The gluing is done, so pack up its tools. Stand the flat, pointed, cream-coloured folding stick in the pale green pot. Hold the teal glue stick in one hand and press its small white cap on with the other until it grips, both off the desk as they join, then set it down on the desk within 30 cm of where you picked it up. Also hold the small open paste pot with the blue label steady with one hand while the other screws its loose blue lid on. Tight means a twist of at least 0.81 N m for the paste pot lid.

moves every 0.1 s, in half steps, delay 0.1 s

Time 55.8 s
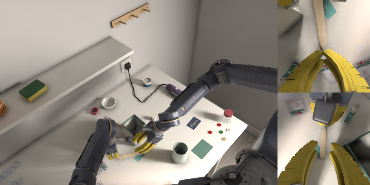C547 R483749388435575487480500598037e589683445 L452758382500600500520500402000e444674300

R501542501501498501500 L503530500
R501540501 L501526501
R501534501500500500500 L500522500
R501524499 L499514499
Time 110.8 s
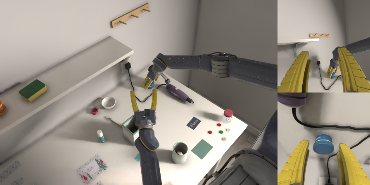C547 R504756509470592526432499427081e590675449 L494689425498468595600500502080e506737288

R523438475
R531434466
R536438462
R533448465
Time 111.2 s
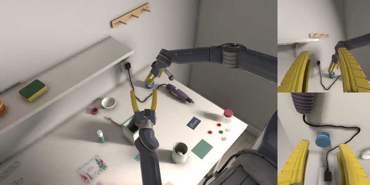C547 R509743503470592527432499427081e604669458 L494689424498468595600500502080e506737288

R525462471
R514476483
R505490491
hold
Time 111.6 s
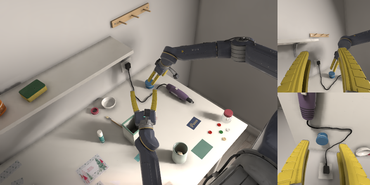C547 R514736498470592526432499427081e613665463 L494689424498468595600500502080e506737288

hold
hold
hold
hold
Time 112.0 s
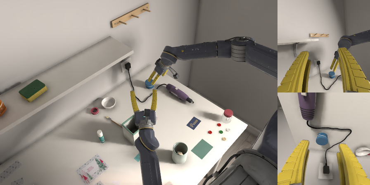C547 R514736498470592526432499427081e613664463 L494689425498468595600500502080e506737288

hold
hold
hold
hold
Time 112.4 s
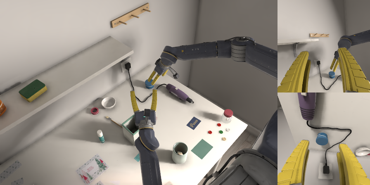C547 R513736498470592526432499427081e613664463 L494689425498468595600500502080e506737288

done
